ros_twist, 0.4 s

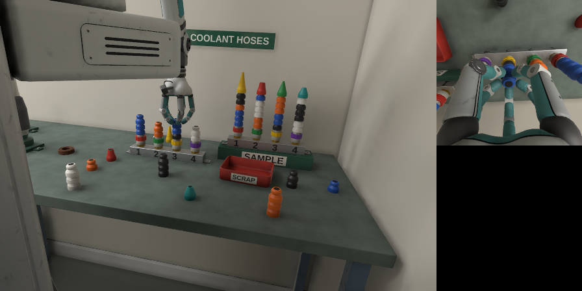R 454 294 1004, 0 1 -100, 40 92 1, 29, tips 0 -24 142, 20 -7 145, 12 17 144, -13 17 145, -21 -8 145. Base. Camera -85 -428 1231, 68 65 -33, 70 -71 6

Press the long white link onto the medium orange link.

twist: {linear: {x: -0.001, y: 0.000, z: 0.001}, angular: {x: 0.00, y: 0.00, z: 0.00}}
gripper: {position: 0.047}
thumb: {thumb_x: 0.000, thumb_y: -0.007, thumb_z: 0.011}
index: {index_x: 0.012, index_y: -0.004, index_z: 0.003}
middle: {middle_x: 0.005, middle_y: 0.007, middle_z: 0.003}
ring: {ring_x: -0.007, ring_y: 0.010, ring_z: 0.003}
little: {little_x: -0.011, little_y: -0.003, little_z: 0.003}
cmd_vel: {linear: {x: 0.000, y: 0.000}, angular: {z: 0.000}}
